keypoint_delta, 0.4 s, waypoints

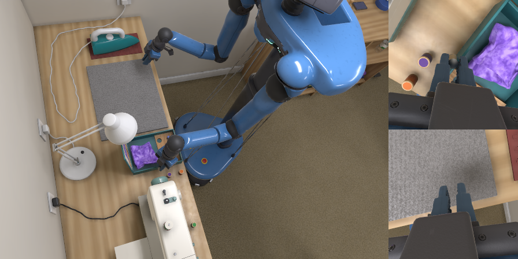R -17 1356 967, -40 91 -8, -21 -1 98, 14. L 95 1384 385, -20 96 -19, -69 1 72, 15. Base. Camera 2375, 17 91 39, 98 -19 0

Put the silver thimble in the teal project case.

R500500500 L569503552502500516467501529 B500500500
